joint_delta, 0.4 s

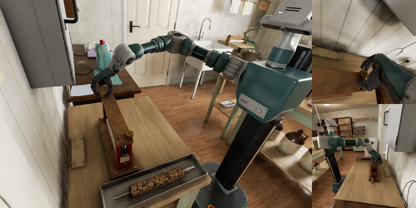R joints 110 51 -115 76 -106 60 -124, 686 -347 941, 0 0 -100, 91 -41 0, 33, tips 13 23 124, 24 70 125, 5 71 125, -10 42 57, -22 41 52. Torso joints 599. Base. Camera 765 342 1339, -40 -74 -55, -90 42 10

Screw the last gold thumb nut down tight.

R478556541475664404113513t501494500i500507500m500507500r500498506l500498505 B500500500
